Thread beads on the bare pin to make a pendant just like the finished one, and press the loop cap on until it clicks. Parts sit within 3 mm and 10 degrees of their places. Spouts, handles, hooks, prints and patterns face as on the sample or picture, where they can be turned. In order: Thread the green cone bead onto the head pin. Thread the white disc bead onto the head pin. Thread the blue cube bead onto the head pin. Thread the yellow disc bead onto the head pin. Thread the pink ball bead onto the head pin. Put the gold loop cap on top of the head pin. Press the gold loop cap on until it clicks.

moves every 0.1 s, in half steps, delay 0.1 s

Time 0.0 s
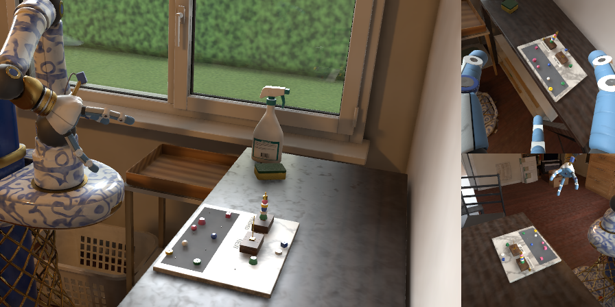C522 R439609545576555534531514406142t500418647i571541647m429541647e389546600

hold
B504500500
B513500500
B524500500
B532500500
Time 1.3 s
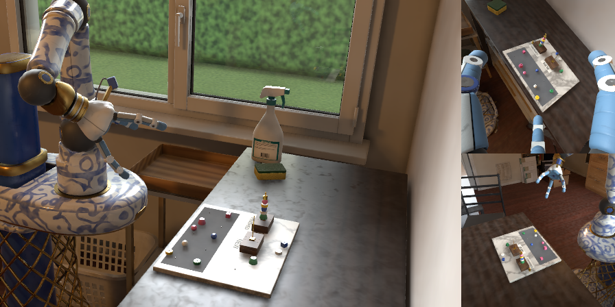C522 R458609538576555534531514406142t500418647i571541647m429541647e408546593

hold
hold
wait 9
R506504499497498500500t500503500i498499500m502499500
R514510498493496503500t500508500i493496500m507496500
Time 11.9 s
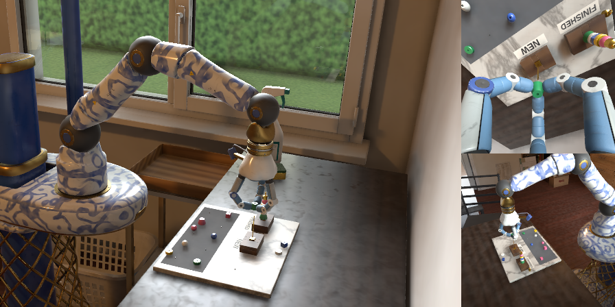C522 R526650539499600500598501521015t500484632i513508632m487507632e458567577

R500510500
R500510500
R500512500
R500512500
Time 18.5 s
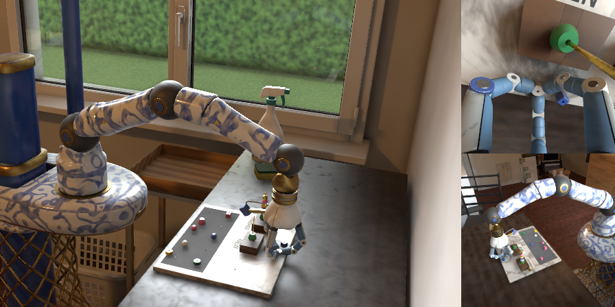C522 R543677533499600500556501583014t500485632i513507631m487508632e472591566

R497478500t500502499
R494454501
R480430508
R465414514
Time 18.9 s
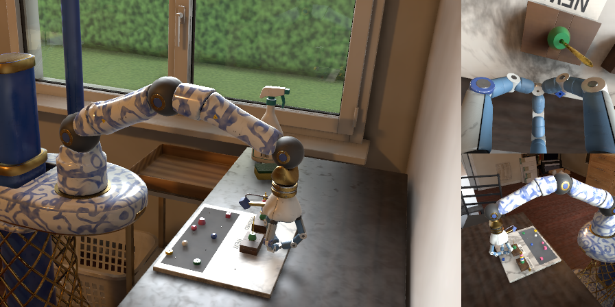C522 R542670533499600500556501583014t500485632i513507632m487508632e471589567

R445412522502500501500
R437422524
R443442521
R458464517
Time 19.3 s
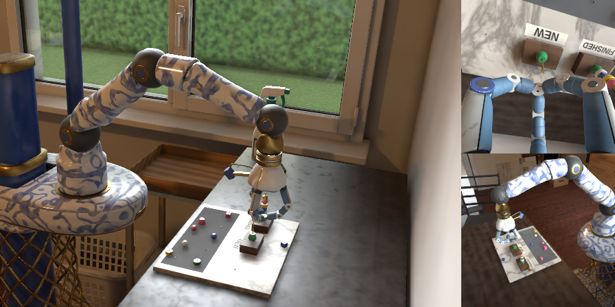C522 R529652538500600500556500583014t500485632i513507632m487508632e458570572

R479484509
hold
R498500499
hold
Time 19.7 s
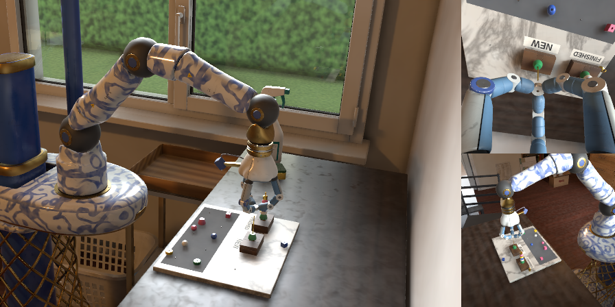C522 R527650539499600500556500583014t500485632i513507632m487508632e456568573

hold
R500504500
R500508500
R500510500
R500510500
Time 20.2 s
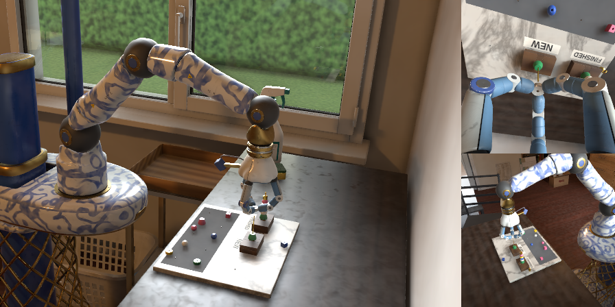C522 R526651539499600500556500583014t500485632i513507632m487508632e456568573

R500510500
R500510500
R500510500
R500510500
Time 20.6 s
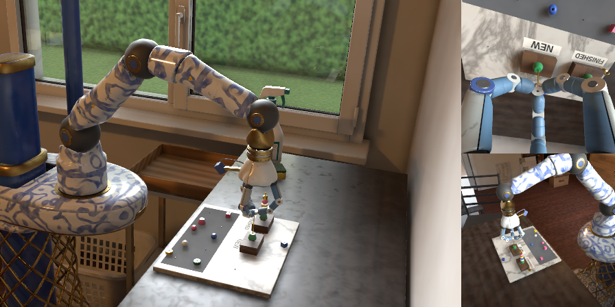C522 R527653539499600500556500583014t500485632i513507632m487508632e456568573

R499508502
R500508500
R500504500
hold
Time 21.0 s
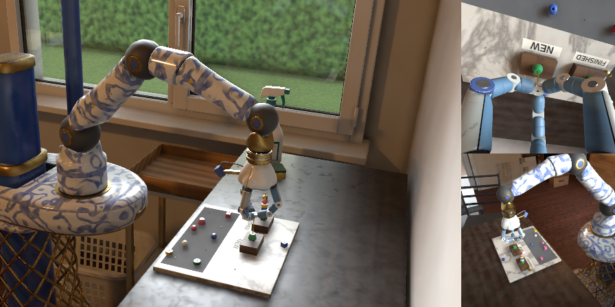C522 R526655539499600500556500583014t500485632i513507632m487508632e457569572

hold
R500512500
R500526500
R500536500
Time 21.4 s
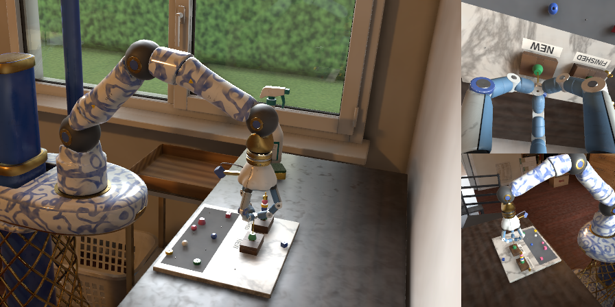C522 R526656539499600500556500583014t500485632i513507632m487508632e457569572

R500540500
R500534500
R498524499i498498499m502498499
R497516500t500501500i499499500m501499500
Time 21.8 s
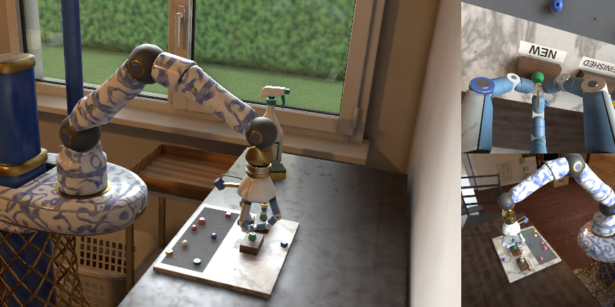C522 R527664539499600500556500583014t500485632i513507632m487508632e459571571

R500510500t500499500i501500500m499500500
Rt500498500i501501500m499501500
Rt500498499i502501499m498501499
Rt500497500i502502500m498502500
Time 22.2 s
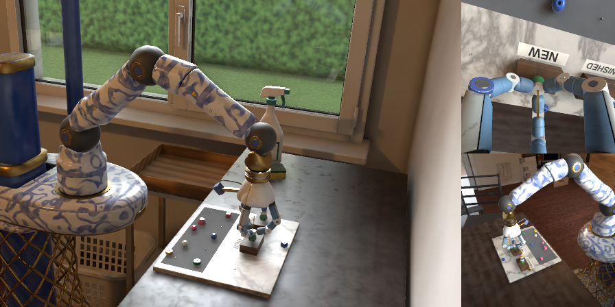C522 R526667539499600500556500583017t500483632i514508632m486508632e459572571

Rt500496500i503502500m497502500
Ri503502500m497502500
Ri503501500m497501500
R500498500t500499500
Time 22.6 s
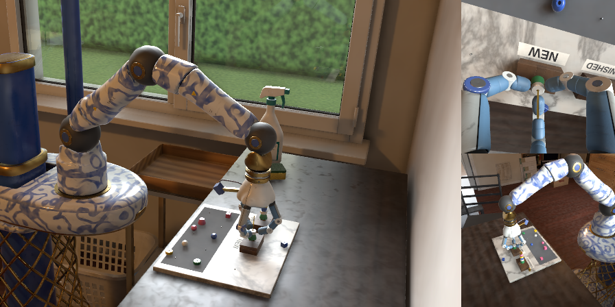C522 R526667539499600500556500583024t500480632i517510632m483510632e459572571

R507490500500504500500
R520482502500508500500
R544486504500514500500
R564496506500518500500
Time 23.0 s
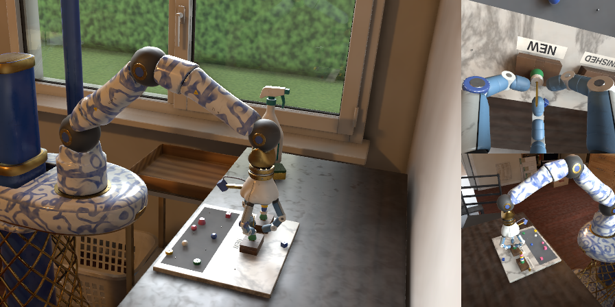C522 R529664539499600500559500581026t500479632i518510632m482510632e460572571

R576512507500520500500
R573526508500522500500
R553530505500518497500
R529528504500512497500
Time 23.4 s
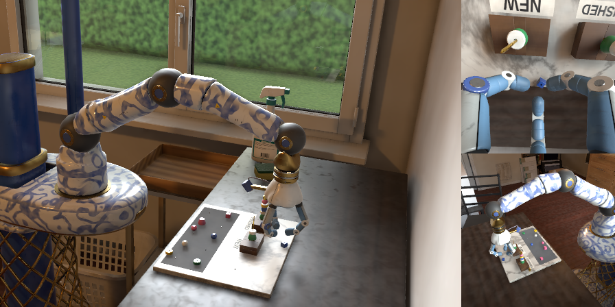C522 R544667541498600501571501571026t500479632i518510632m482510632e471585571

R510516500
hold
hold
hold
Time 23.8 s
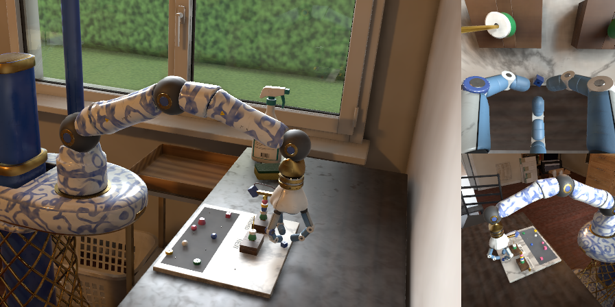C522 R547671541499600500573500568026t500479632i518510632m482510632e474590571

hold
R502508501
R502514501
R500516500
R500516500
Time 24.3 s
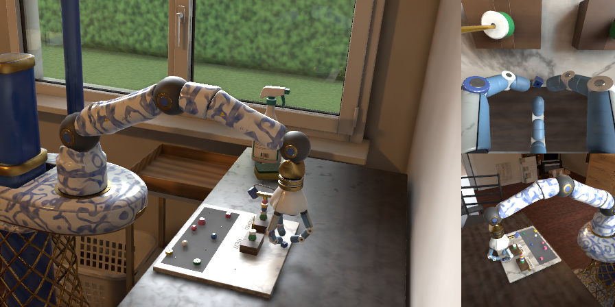C522 R547672541499600500573500568026t500479632i518510632m482510632e474590571

R500516500
R500514500t500503500i498499500m502499500
R500510500t500505500i496498500m504498500
R499508502
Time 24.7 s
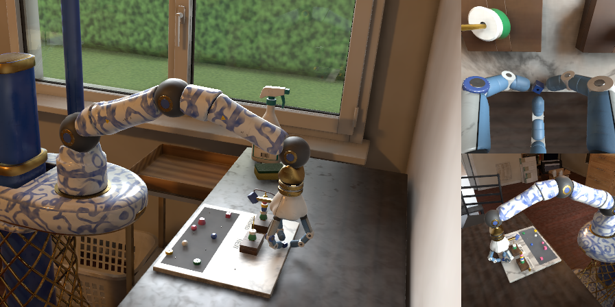C522 R547675541499600500573500568026t500479632i518510632m482510632e475591571

Rt500504500i496498500m504498500
Rt500503500i496498500m504498500
Rt500503500i496498500m504498500
Rt500499500i499500500m501500500
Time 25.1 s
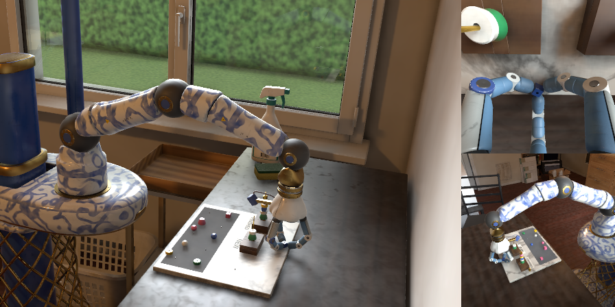C522 R547676541499600500573500568015t500485632i514508632m486508632e475591571

Rt500501499i498499498m502499498
Rt500502498i496498497m504498497
R498498499
R498484499500494500500m504498498
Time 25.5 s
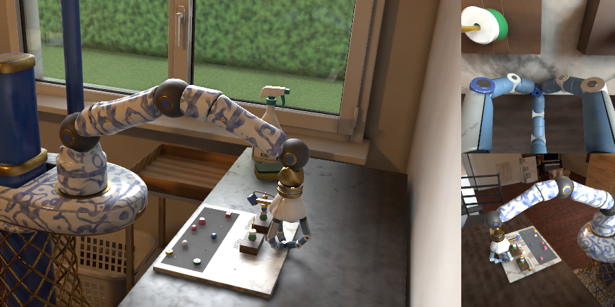C522 R547676541499600500573500568012t500486631i512507632m488507632e475591571

R496464499500484500500
R486444500500476500500
R472432498500470500500
R457430494500466500500
